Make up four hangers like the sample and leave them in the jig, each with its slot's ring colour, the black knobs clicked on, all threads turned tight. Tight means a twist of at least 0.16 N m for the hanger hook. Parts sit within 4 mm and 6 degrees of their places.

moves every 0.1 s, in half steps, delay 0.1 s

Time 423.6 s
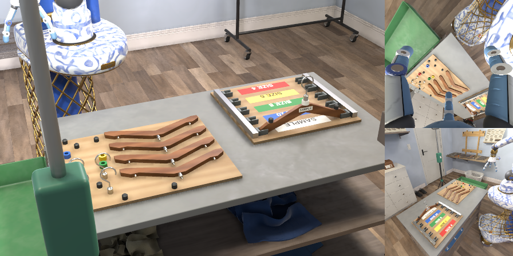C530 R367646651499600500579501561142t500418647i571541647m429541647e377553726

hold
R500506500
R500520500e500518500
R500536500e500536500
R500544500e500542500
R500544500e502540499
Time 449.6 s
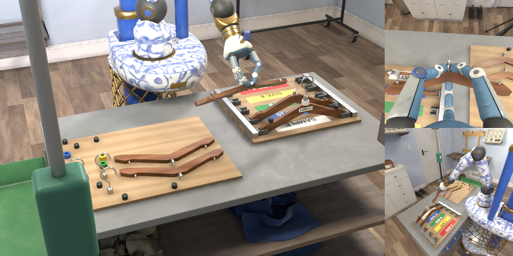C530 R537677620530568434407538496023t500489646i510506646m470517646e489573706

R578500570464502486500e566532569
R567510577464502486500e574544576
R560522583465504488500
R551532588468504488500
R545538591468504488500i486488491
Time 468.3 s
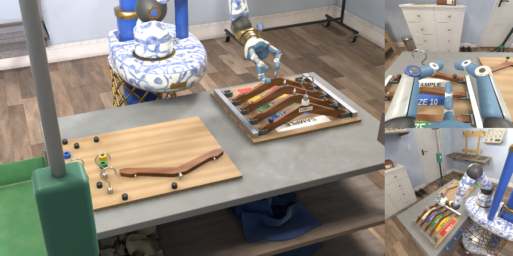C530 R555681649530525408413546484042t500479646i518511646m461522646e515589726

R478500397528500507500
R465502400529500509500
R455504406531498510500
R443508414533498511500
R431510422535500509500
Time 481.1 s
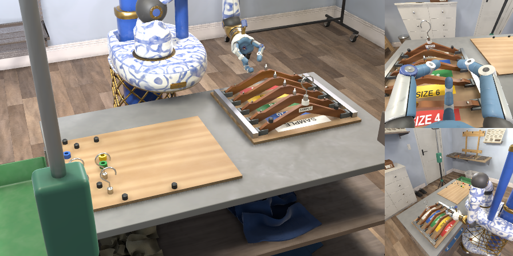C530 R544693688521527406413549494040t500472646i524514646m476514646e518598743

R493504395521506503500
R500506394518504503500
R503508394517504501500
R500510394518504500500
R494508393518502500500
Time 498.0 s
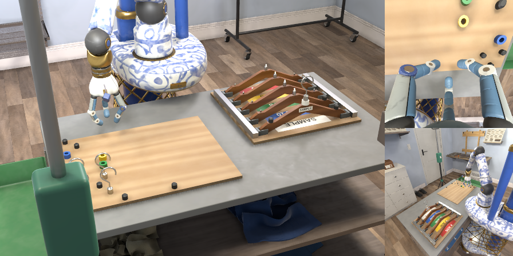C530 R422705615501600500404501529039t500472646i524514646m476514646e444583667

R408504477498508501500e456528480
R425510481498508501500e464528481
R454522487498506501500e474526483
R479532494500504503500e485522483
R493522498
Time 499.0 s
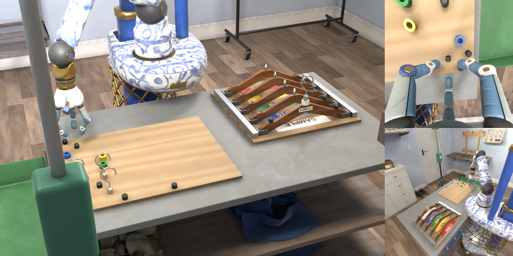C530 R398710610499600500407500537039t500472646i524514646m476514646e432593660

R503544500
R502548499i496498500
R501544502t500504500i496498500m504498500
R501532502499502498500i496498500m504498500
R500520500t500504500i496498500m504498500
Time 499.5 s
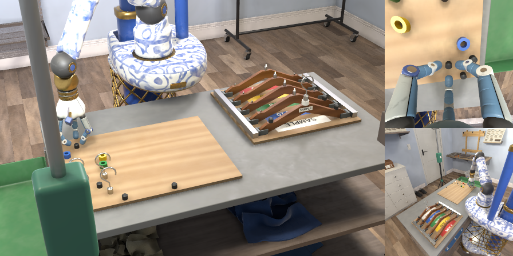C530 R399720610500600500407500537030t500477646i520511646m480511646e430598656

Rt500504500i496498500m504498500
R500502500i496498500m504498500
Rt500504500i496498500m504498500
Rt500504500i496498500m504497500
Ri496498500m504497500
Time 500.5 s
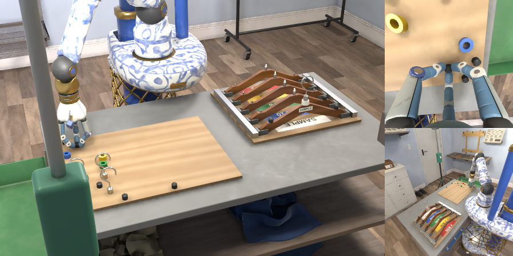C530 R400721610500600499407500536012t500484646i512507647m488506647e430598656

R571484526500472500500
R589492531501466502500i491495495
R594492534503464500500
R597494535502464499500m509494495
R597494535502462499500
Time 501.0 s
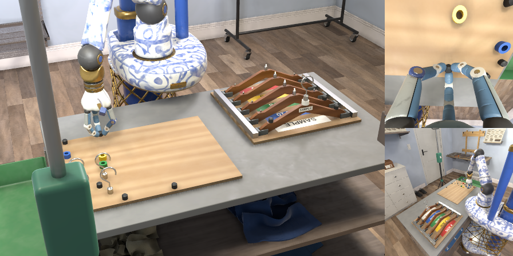C530 R420716617499600500401499511011t500485646i511506646m489506646e440588662

R598492536502462499500
R595492536500464500500
R595490536500464500500
R595490539502462499500e534480523
R595488539502462499500e531482523
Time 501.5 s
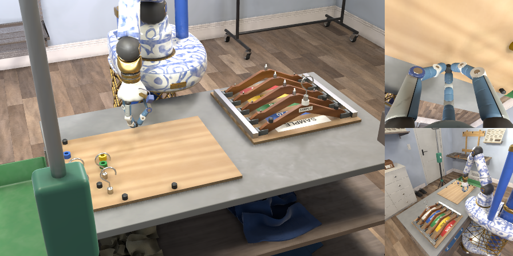C530 R447714627499600499403499475011t500485646i511506646m489506646e452581668

R594488537502464499500e535484525
R594486537502464499500
R594484540502464499500
R592484541502462499500
R592484541500462500500
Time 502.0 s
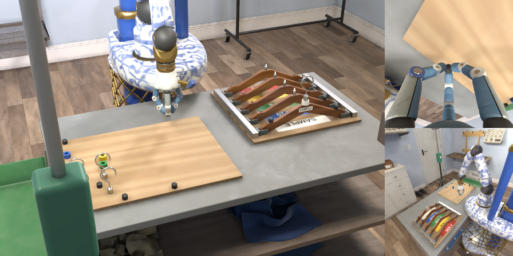C530 R474711638500600500419499442011t500485646i511506646m489506646e463576676

R592482541500464500500
R592480541502464499500
R592480541502462499500
R592480541502462499500
R591482543502464499500
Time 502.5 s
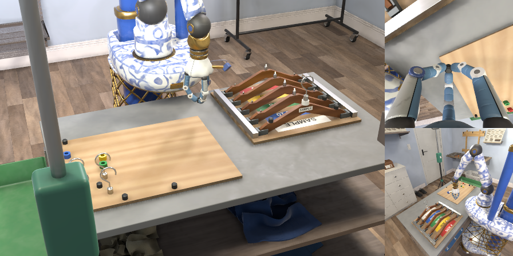C530 R500705649499600499445499417011t500485646i511506646m489506646e473574684

R592482541502464499500
R594482543502464499500
R592480541502462499500
R591480543502462499500
R591480543502464499500e530512495
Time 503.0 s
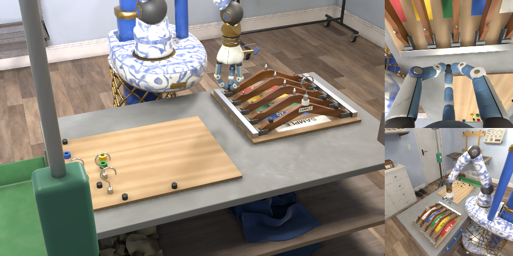C530 R526700661499600500478499402011t500485646i511506646m489506646e481575687

R592480541500464497500i491494495e533514492
R592482541500464497500e537518494
R592484541500462500500
R591488537500462500500
R593494530502462499500
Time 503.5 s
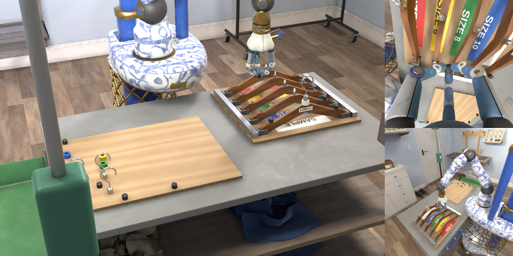C530 R552695673499600499514500401011t500485646i511506646m489506646e492579686

R593502524502464499500
R594512519500464497500
R594520513500462497500
R594528508500462497500
R595536502500464497500
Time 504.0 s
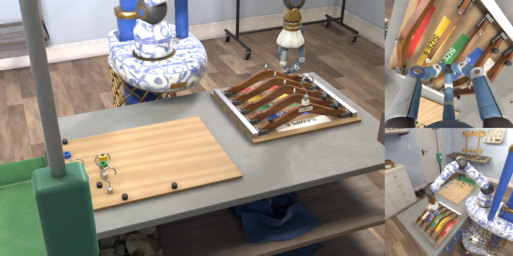C530 R578697679499600500548500412011t500485646i511506646m489506646e509593683

R588538500499466498500
R574538499499468498500
R548540500500474497500
R523538499500482497500
R506522498500490497500
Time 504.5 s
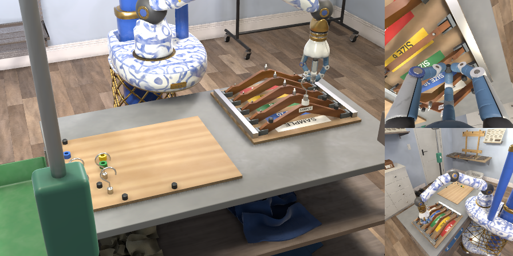C530 R600707680499600500573501431011t500485646i511506646m489506646e525613683

R502506499
R500500500499500498500
hold
hold
hold
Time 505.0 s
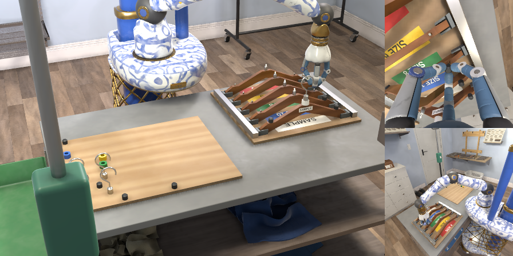C530 R601710680500600500576500435011t500485646i511506646m489506646e526615682

hold
R501506502502500499500
R503512503503500497500
R501512502
R500510500
R500508500
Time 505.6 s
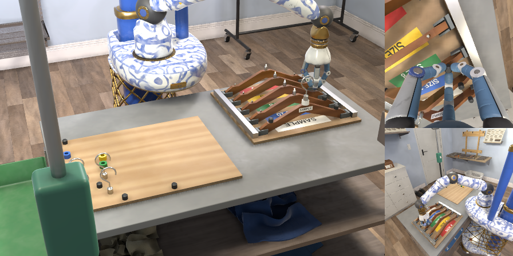C530 R601712680501600501576500435011t500485646i511506646m489506646e526616682

R500506500
hold
hold
hold
R499504498
R499510498
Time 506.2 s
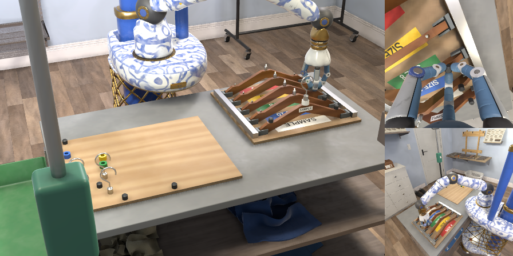C530 R601714680501600501576500435011t500485646i511506646m489506646e527617682

R500514500
R500516500
hold
R500512500500500500500i492494496m508494496
R500504500
R499496498
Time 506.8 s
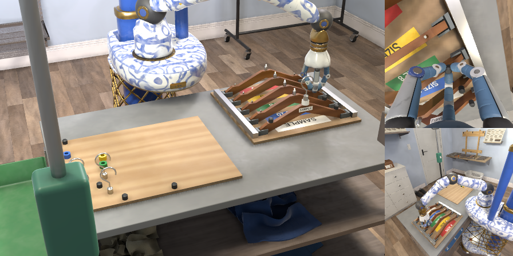C530 R601715680502600501576499435011t500485646i511506646m489506646e527618682

R500492500e495498494
R500488500
R500490500
R500494500
hold
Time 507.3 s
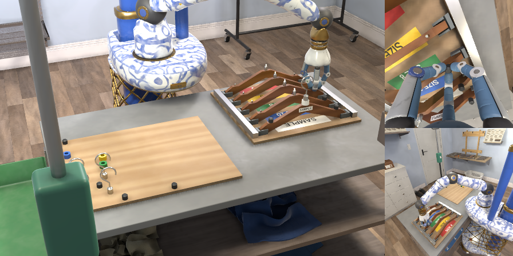C530 R601713680502600501576499435011t500485646i512506646m489506646e526617681

hold
hold
R500504500t500504498i495498497m504497497
R500510500t500501500i500500501m501500500
R500508500t500499500i501500500m499500500
Rt500498500i501500500m499501500
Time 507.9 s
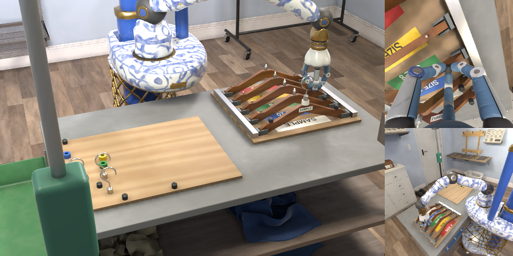C530 R601714680502600501576499435012t500484646i512506647m488506646e527617681

Rt500498500i502501499m498501500
R500496500t500497500m497501500
R500490500t500492500i508505500m491505500
R497482500t500490500i510507500m490506500
R488464495t500493500
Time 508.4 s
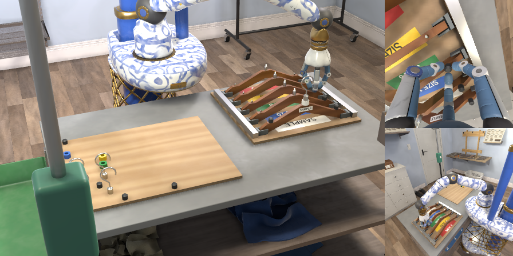C530 R601713680502600501576499435021t500479646i516508646m484508646e526617681

R475448490500502500500m495503500
R453446483500508500500m498502500
R429452474500510500500
R416454468501510502500
R410456464501512502500
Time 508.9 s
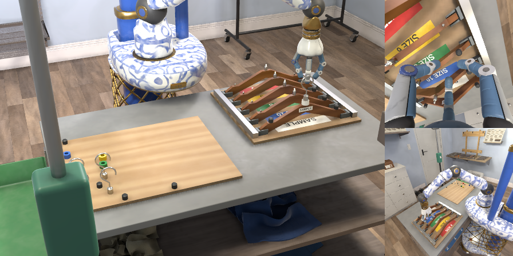C530 R591701676502600500573498431039t500472646i524514646m476514646e516603679

R409466460501512502500
R406476457500512503500e430452487
R405490453500512503500
R408500450501512502500
R407506449501514502500
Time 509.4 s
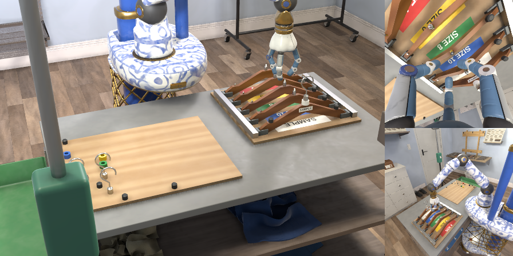C530 R565693665502600500565499424039t500472646i524514646m476514646e496587676

R408510447500512503500
R410510449500512503500
R410510449501512502500
R408510447500512500500
R408512447498512501500
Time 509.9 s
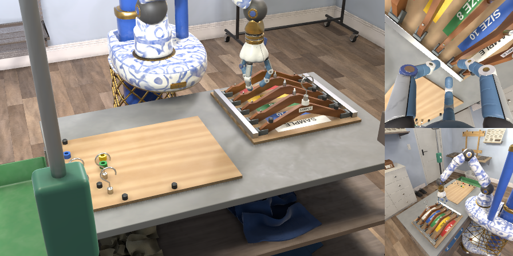C530 R540696651502600501555500416039t500472646i524514646m476514646e481581675

R410510449500512503500
R410510449500512503500
R410510449500512500500e454498487
R410510449500512500500e453502486
R407512449498510501500
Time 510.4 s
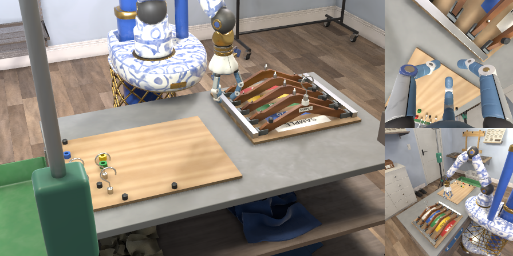C530 R514699636502600500545500411039t500472646i524514646m476514646e469579673

R410510449498510501500
R410510449500512503500
R410510449500512503500
R408510450500512500500
R408508450500512500500
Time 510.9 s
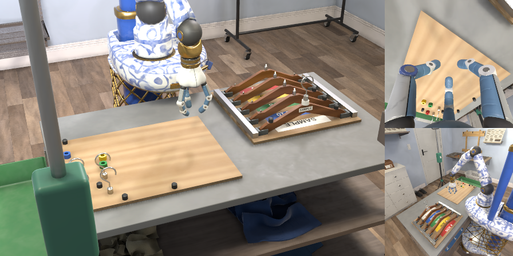C530 R488702622501600500535500406039t500472646i524514646m476514646e458580669

R408508450498512501500
R408506450498512501500
R407504451498512501500
R407504451498512501500e454522484
R407504451498512501500e453524483
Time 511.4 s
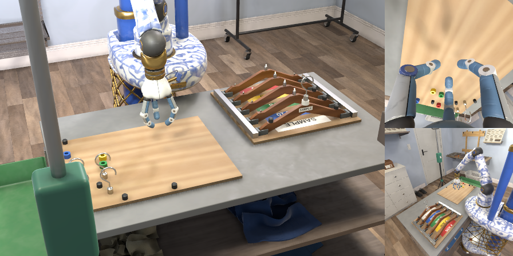C530 R462704608501600500524500403039t500472646i524514646m476514646e446585664

R405502453498512501500e459526483
R408502453498512501500e461528483
R407502454498512501500
R405500456500512500500
R407498454500512500500
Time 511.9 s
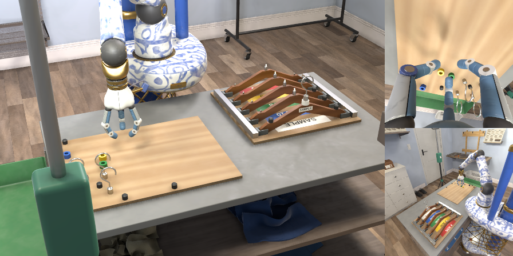C530 R436705595501600500512500401039t500472646i524514646m476514646e434593659

R407500454498512501500
R408502456498512501500
R419504462498510501500
R435510469498508501500
R459522480500508503500
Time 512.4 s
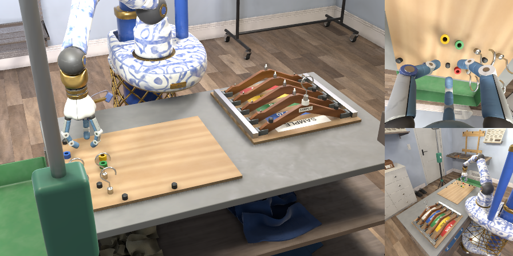C530 R410705583501600500501500400039t500472646i524514646m476514646e424605653

R481532490500506503500
R493522495498504501500
hold
hold
hold
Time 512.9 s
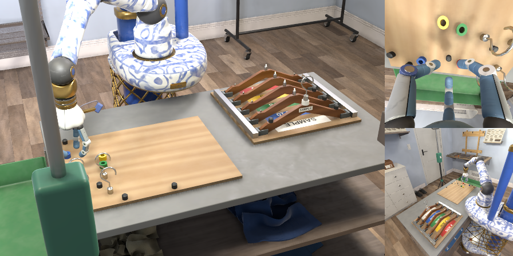C530 R404711580500600500496500400039t500472646i524514646m476514646e422611650

hold
R501522502t500504500i496498500m504498500
R501544502
R503550500t500504500i496498500m504497500
R503544500t500504500i496498500m504497500
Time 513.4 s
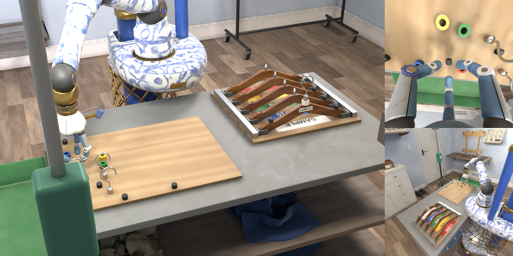C530 R404717580500600500496500400033t500476646i521512646m479512647e421614649

R500532500t500504500i496498500m504497500
R500520500t500504500i496498500m504498500
Rt500504500i496497500m504498500
R500502500t500504500i496497500m504498500
Rt500504500i496497500m504498500
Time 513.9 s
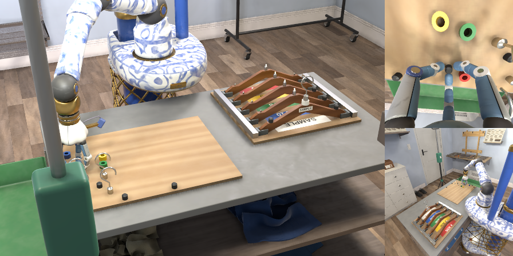C530 R404723580500600500496500400020t500482646i516509647m484509647e421618647

Rt500504500i496498500m505497500
Rt500504500i495498500m505497500
Rt500499500i499499499m501499499
R501496502t500503499i495497497m505497497
R511478506500498500500t500507496i491495494m509495494
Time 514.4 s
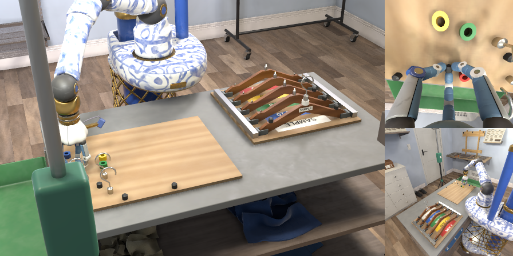C530 R404723580500600500496500400014t500484647i513507647m487507647e421618647

R522458513500496500500t500509496i489494494m511494494e503462519
R544462528500494500500
R565474544500492500500
R582478551500490500500
R587478554502488499500
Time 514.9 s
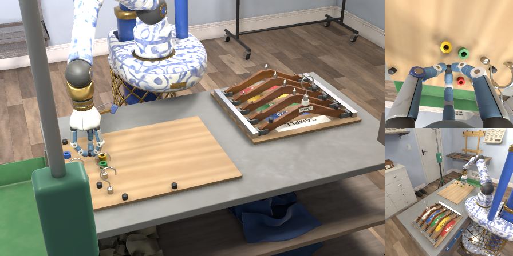C530 R416715588500600499502499400011t500486646i512506646m488506646e424606652

R589478555502488499500
R590480557503488500500
R588480558503488500500
R590480557502488499500
R589480555502488499500
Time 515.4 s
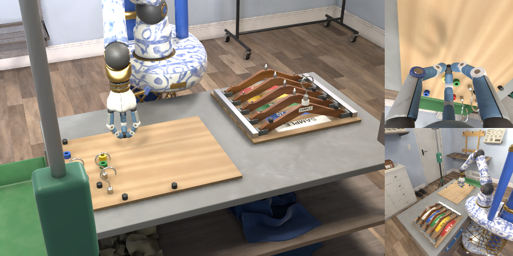C530 R441709603499600499514499401011t500486646i512506646m488506646e436591660

R589482555502488499500
R589482555502488499500e534472526
R590484554502488499500
R590484554502488499500
R591484556503488500500
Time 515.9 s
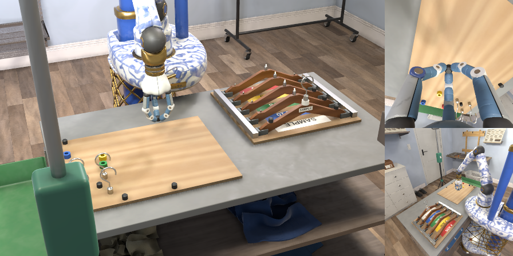C530 R466705619500600499525499403011t500486646i512506646m488506646e448581669

R589486555503490500500
R590488554502490499500
R592488553502488499500
R590488554500488500500
R590488554500488500500
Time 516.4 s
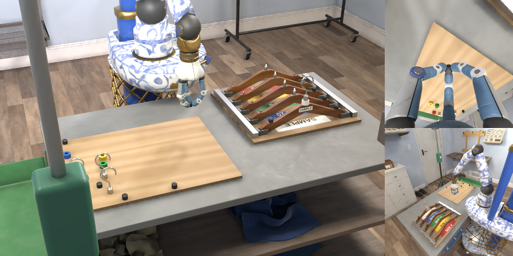C530 R492701634499600500536500407011t500486646i512506646m488506646e460576676

R590488554502488499500
R592490553502488499500t500508496i491495495
R592490553502488499500
R590490554502488499500e531504502
R590488554502488499500e534508499
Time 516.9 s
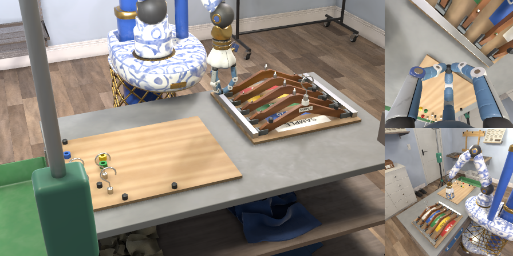C530 R518698649499600500546500411011t500486646i512506646m488506646e471575680

R590488554502488499500e540508500
R591490556499488498500e544512501
R591490556499488498500
R590488554502488499500
R589490552502488499500
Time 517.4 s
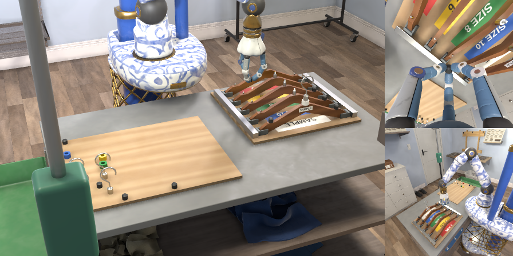C530 R543695664499600499556500417011t500486646i512506646m488506646e483578680

R590492554502488499500
R591494556502488499500
R590500554499488498500
R589510555499488498500
R586520558500488497500
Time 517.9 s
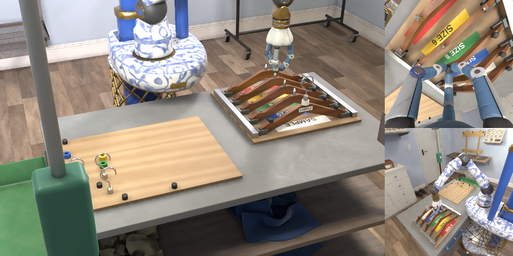C530 R569694680499600500565500424011t500486646i512506646m488506646e499586681

R583530558500488497500
R580536558502488499500
R575538552502490499500
R562540544499490498500e554556516
R539542527499492498500
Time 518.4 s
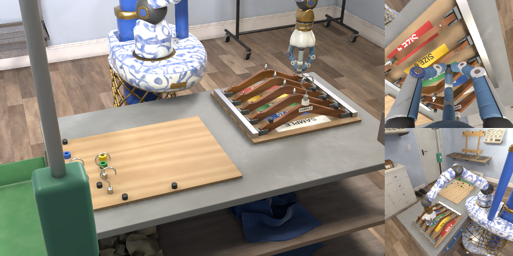C530 R589702694499600500573501431011t500486646i512506646m488507646e519601686

R519540513500494497500
R505524503500496497500
R502508499
hold
hold
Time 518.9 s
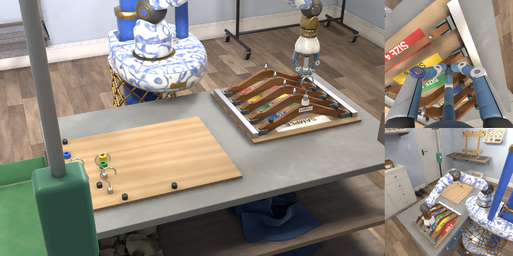C530 R595710698500600500576500435011t500486646i512506646m488507646e525608688

hold
hold
Ri492494496m511494494
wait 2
R500508500494500502500
R503514500490500504500
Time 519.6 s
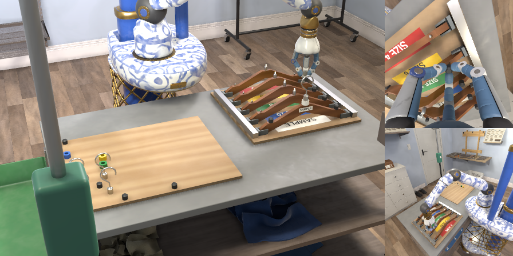C530 R595710698500600500576500435011t500486646i512506646m489507646e525608687

R503514500
R500512500498500501500i490495495m509493494
R497508500
R498506501
R500502500
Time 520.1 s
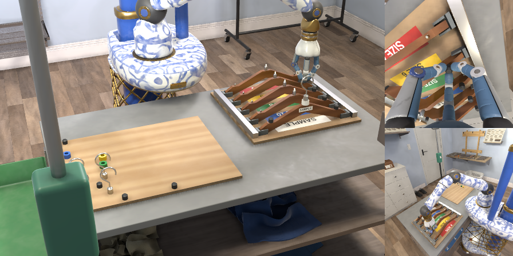C530 R595713698498600495576499435011t500486646i512506646m489506646e527610690

hold
hold
R500506500
R500512500
R500514500
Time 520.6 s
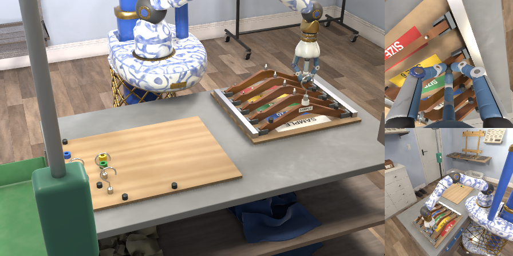C530 R595715698498600495576499435011t500486646i512506646m489506646e527611690

R500514500
R500514500
hold
R499506498i493496497m511494495
R497498500
R499492498
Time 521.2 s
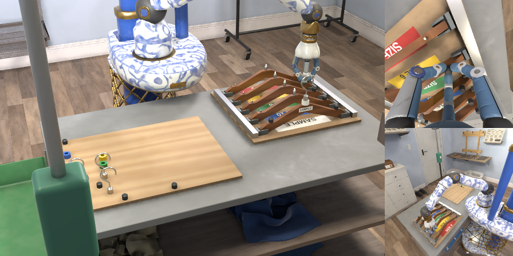C530 R595715698498600496576498435011t500486646i511506645m488506646e527611690

R500488500
R500488500
hold
hold
hold
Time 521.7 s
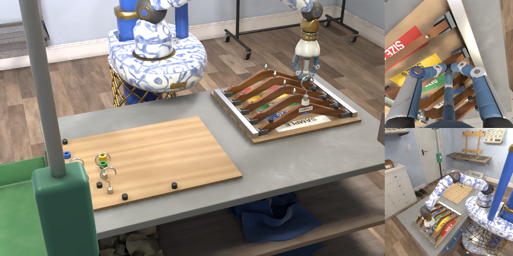C530 R595713698498600495576499435011t500486646i512506646m488506646e527610690

hold
R500506500t500504498i496498498m505497497
R500510500t500501500i499500500m501500500
R500508500t500499500i501500500m499500500
Rt500498500i501501500m499501500
Rt500498500i502501500m498501500
R500496500t500497500i502501500m498501500
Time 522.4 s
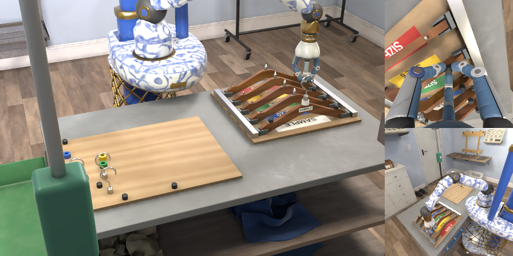C530 R595715698498600495576499435015t500484646i513507646m487507647e527611690

R500490500t500492500i508505500m492505500
R498480501t500487500i512507500m488507500
R498464501t500490500
R500446500
R500438500
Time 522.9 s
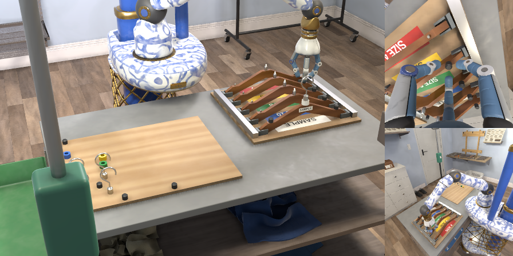C530 R595710698498600495576499435039t500472646i523513646m476513647e526609690

R499438498i501501500
R499450498
R500464500
R500482500
R500494500
